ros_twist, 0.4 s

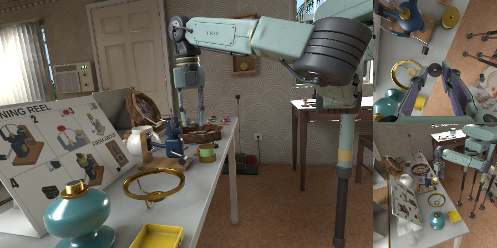R 661 46 181, 0 0 -100, -100 -8 0, 32. Camera 653 715 306, 4 -98 -20, -100 -2 -8

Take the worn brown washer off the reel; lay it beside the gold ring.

twist: {linear: {x: -0.021, y: 0.037, z: -0.258}, angular: {x: -0.01, y: 0.00, z: 0.42}}
gripper: {position: 0.021}
